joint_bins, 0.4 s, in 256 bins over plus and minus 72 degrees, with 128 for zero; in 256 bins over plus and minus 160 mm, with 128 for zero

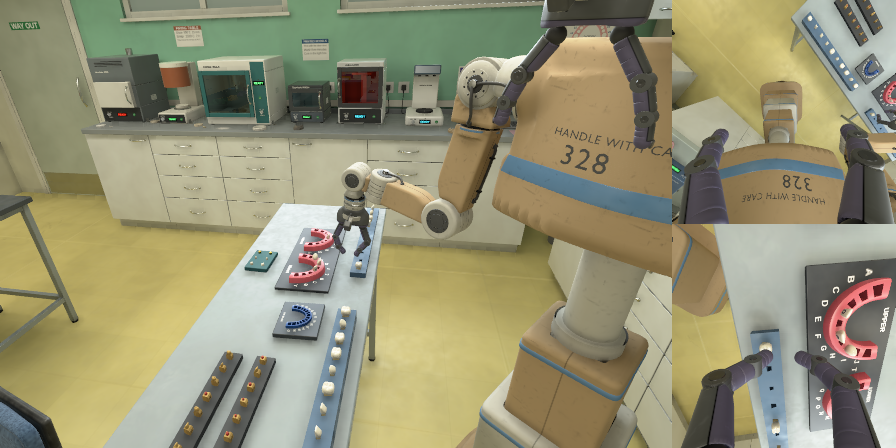R joints 6 2 86 102 -20 -100 -9, 109 -597 86, 5 -8 -100, 54 -84 9, 24, tips 0 -21 146, 0 20 147. L joints 164 -18 -125 75 -21 81 -54, 281 -43 576, 0 0 -100, 0 -100 0, 126, tips 0 75 146, 0 -74 147. Torso joints 697. Base. Camera 749 117 679, -56 -68 -46, -76 65 -3

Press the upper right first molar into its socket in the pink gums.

126 127 132 125 125 128 119 50 128 128 128 128 128 128 128 128 128 128 128 128 128 255 128 128 128 128 128 128 128 128 128 128
